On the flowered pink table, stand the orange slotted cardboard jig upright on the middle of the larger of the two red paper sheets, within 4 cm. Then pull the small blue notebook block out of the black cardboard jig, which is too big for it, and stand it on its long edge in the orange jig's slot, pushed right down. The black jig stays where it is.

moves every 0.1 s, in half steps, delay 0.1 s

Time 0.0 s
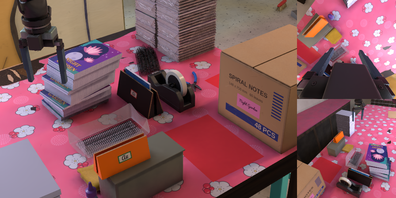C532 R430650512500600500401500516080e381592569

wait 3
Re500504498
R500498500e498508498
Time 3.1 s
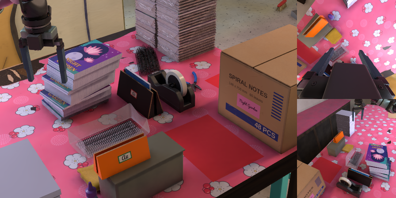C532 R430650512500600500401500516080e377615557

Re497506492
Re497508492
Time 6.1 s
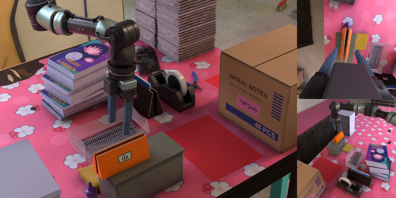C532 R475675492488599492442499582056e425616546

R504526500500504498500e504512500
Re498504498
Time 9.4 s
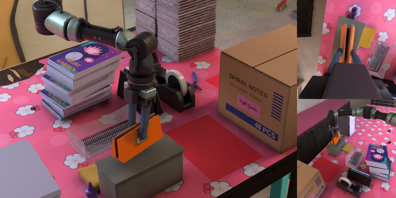C532 R489687502491599489425500566032e429619546

R578500564500448500500
R575500560500448500500e540496512
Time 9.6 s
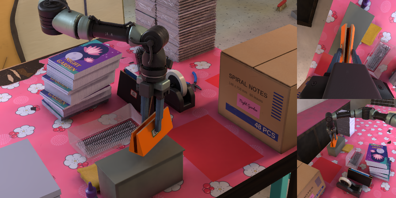C532 R497687510493599488414500551032e433620547

R573500560502448500500e542494513
R573498558502448500500e544498517
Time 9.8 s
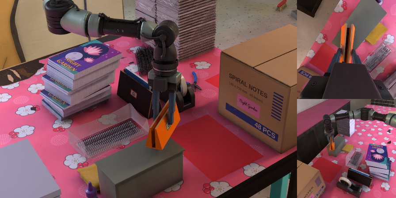C532 R506687516495599486405500532032e437620549

R573500560500448500500e542498519
R573504560500450498500
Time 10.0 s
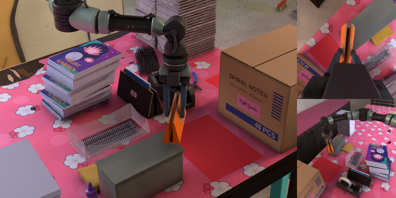C532 R514687523498599486401500513032e442619551

R573508562500450500500
R573522562500448500500
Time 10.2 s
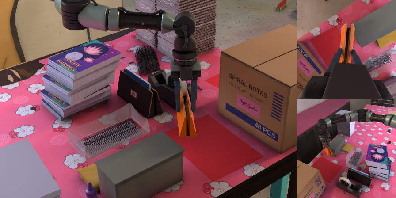C532 R522687530501599486400500493032e447619553

R571540560500448500500
R560562550500454500500
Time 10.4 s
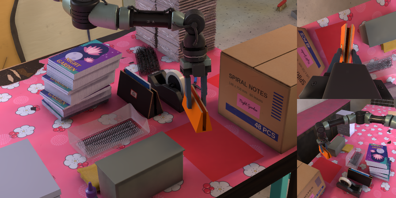C532 R530690537504599487404500473032e453621556

R547580539500458498500
R529584523500468498500e525538529
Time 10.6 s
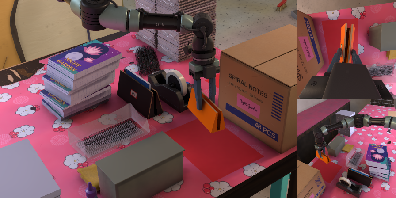C532 R537696542506599488410500456032e459624561

R515582510500480500500e522534530
R507572505500490500500e517534526
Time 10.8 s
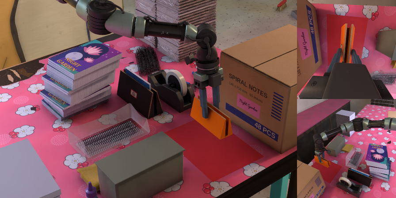C532 R540706545507599489416500445032e462629565

R502562502e511530523
R500548500500500498500
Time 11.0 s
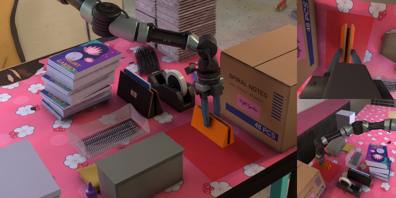C532 R541714546508599489419500441032e465633568

R500538500
R500520498
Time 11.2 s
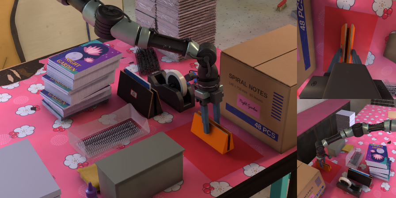C532 R541720546508599489419500441032e466636570

hold
hold
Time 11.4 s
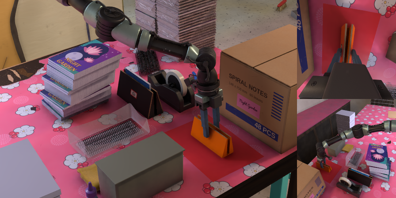C532 R541722546508599489419500441032e466637571

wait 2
R500502500
R500506500
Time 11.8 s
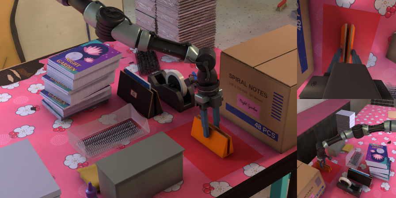C532 R541722546508599489419500441032e466637571

R500510502
R500512500
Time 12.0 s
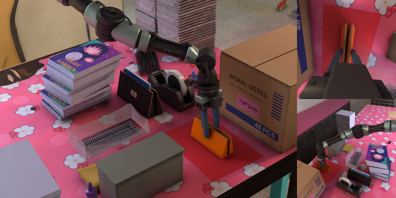C532 R541723546508599489419500441032e466637571

R500512500
R500512500
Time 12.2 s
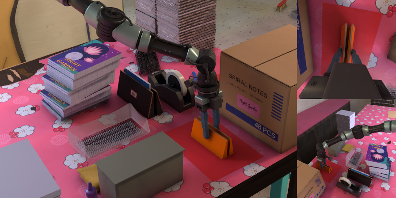C532 R541724546508599489419500441032e467638572

R500500500
R496500500
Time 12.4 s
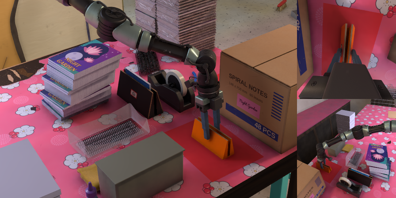C532 R542724546509599489419501441032e467638573

hold
hold
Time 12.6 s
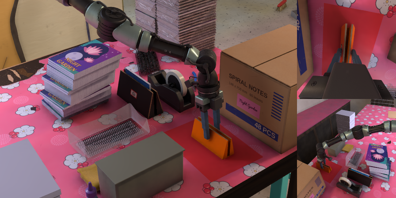C532 R542724546508599489419500441032e467638572

hold
hold
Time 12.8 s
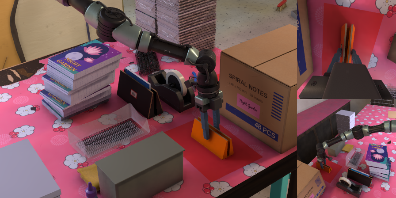C532 R541724546508599489419500441032e467638572

R500500500500500500518
hold
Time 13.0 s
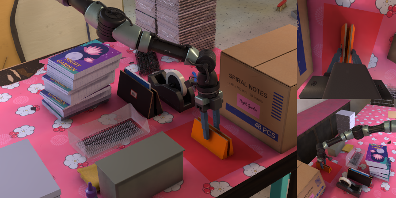C532 R541724546508599489419500441033e467638572

hold
hold
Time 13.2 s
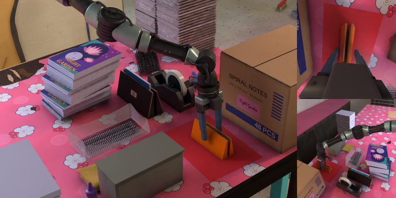C532 R541724546508599489419500441050e467638572

R500496500
R500470500
R500440500
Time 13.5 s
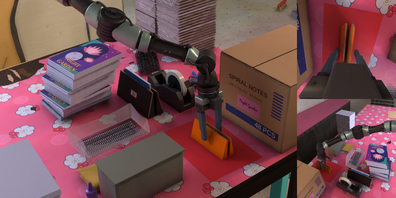C532 R541724546508599489419500441050e467638572

R498416500
R494406505
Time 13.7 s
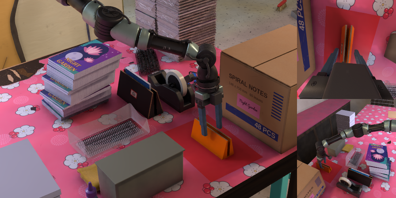C532 R541717546509599489419500441050e465635569

R484404518e469450459
R469410532502500502480e463450458
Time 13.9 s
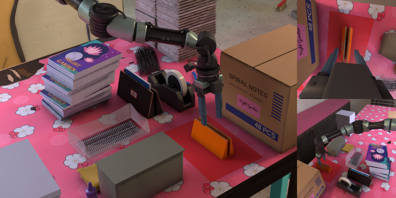C532 R541707546509599489419500441050e462630565

R451432550e455466459
R441454565502500502500e445480462
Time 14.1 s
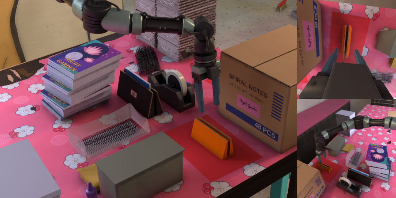C532 R538697549509599489419500441046e457625560

R432476572e448490468
R428492575e451496473
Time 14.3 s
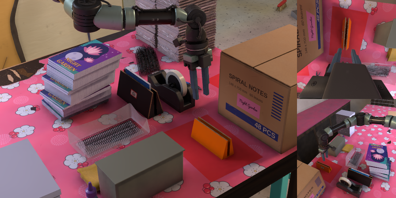C532 R531691556508599489419500441030e451622555

R426500579502500504500
R426502579
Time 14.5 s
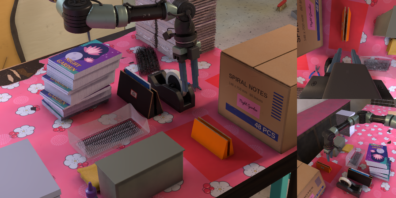C532 R524690564508599489419500441030e445622552

R428504579
R426504579504500502500e473506491
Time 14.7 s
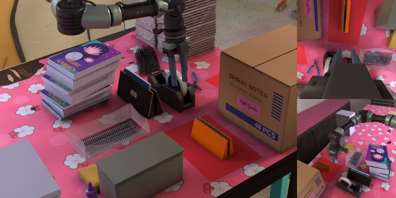C532 R516690573508599489419500441030e441622550

R426502579e477504493
R428502577e488504497
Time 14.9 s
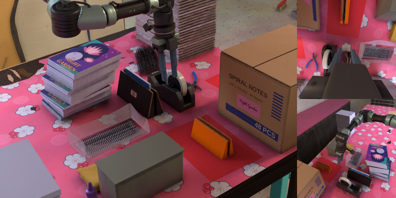C532 R508690581507599490419500441030e438623549

R432504574502500504500
R437506570
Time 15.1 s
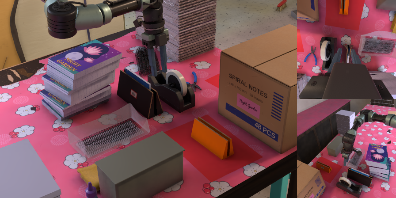C532 R500690590508599490419500441030e436623549

R446510560
R453518550
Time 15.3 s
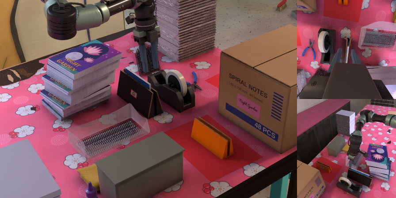C532 R493690597507599491419500441030e436625549

R468528536
R480530522e502514502
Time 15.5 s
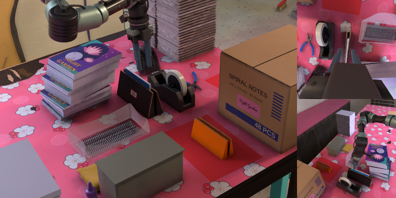C532 R487692603506599491419500441030e437627549

R489520511e500506500
Re500500500
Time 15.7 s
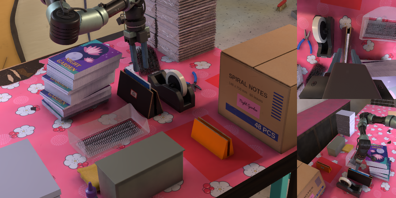C532 R485696605506599491419500441030e437629550

hold
hold
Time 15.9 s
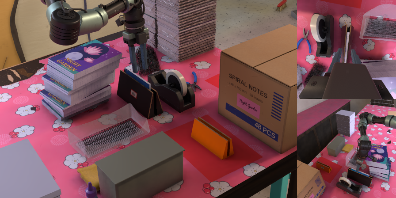C532 R485697606506599491419500441030e437629550

R498520500
R496540500500502500488
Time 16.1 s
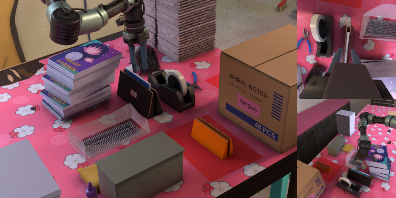C532 R485697606506599491419500441030e437629550

R498542500
R500534500
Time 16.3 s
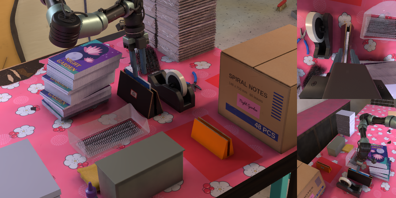C532 R484702606506599491419499442018e437631550

R500524500
R500516500
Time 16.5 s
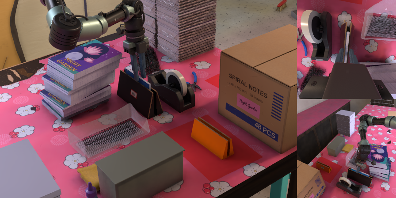C532 R484706606506599491419499442018e436633551

hold
R500502500
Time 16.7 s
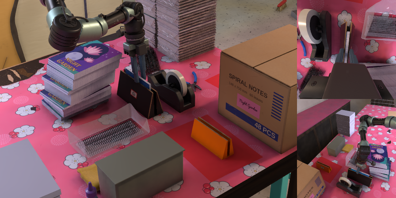C532 R484707606506599491419500442018e436634551

R500500500500500500482
hold
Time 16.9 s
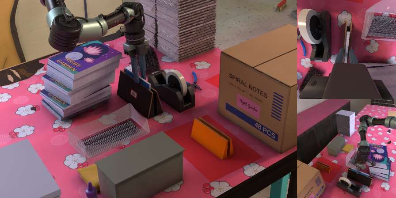C532 R484707606506599491419500442018e436634551

hold
hold
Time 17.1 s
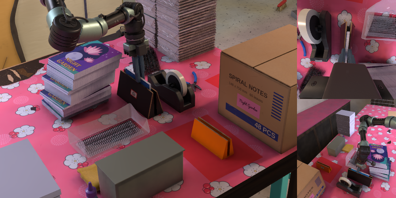C532 R484707606506599491419500442007e436634551

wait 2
R500476500e502486496
R500452500e503474494
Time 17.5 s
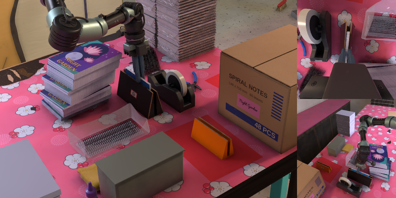C532 R484707606506599491419500442006e436634551

R500432500e505464493
R500418500e505462493
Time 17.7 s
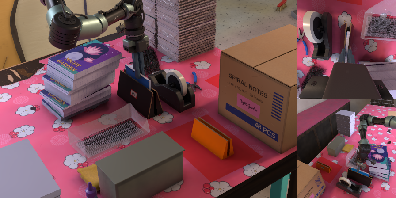C532 R484702606506599491419500442006e436631550

R500406502e505460493
R504402498e505452493
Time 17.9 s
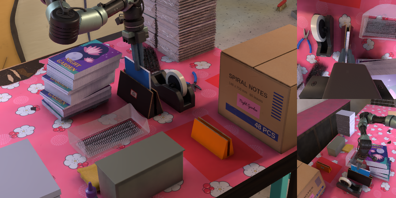C532 R484693606506599491419500442006e437627550

R520412480
R540432459
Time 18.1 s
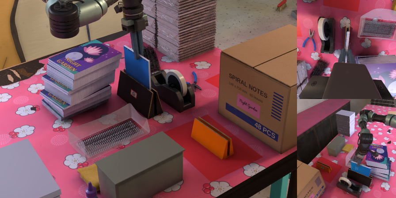C532 R484682606506599491419500442006e438622549

R557464439
R568490428
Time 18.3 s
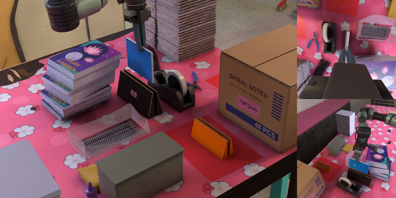C532 R488674601506599491419500442006e437618549

R572502421
R572506423500498498500
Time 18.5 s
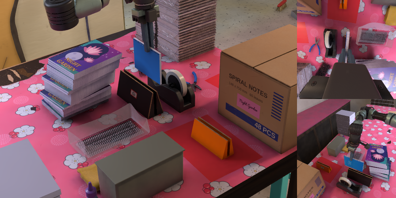C532 R496673594505600492419499442006e437617548

R572506423e517494506
R574506423e525492509
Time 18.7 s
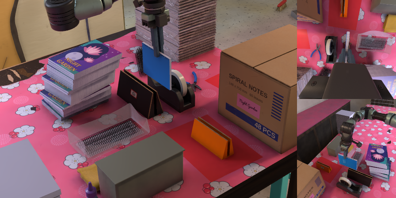C532 R503673585505600492419500441006e437618549

R574506423e529494511
R572506423
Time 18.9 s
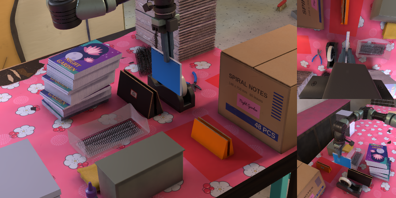C532 R511674577505600492419500441006e440617550

R574504423
R574504423
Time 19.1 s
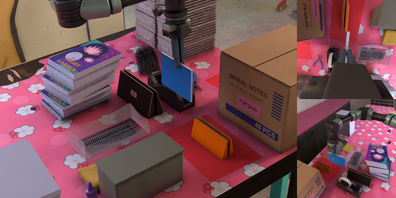C532 R519674568505600492419500441006e444617551

R572506425
R570510428e556492536
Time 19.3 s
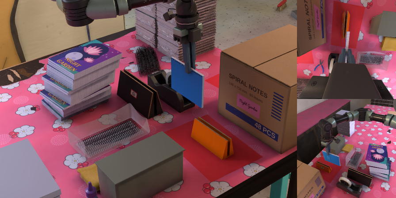C532 R527675560505600493419500441006e449617554

R561520435
R552530446
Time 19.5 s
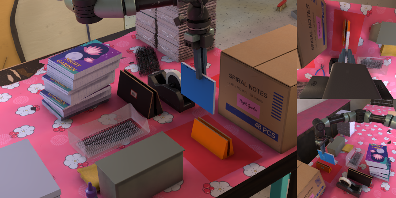C532 R535676552506600493419500441006e456616558

R536542462
R523548475
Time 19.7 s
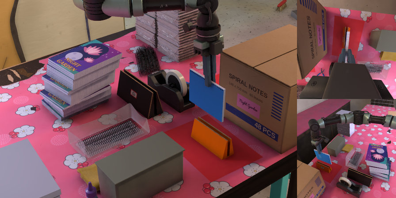C532 R540679546506600493419500441006e462617562

R513546486
R506536495
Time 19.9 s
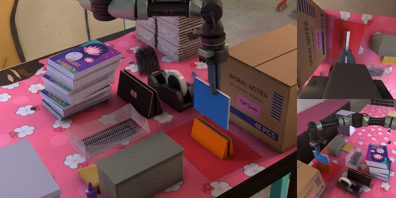C532 R543684543506600492419500441006e466619566

R502520498
hold
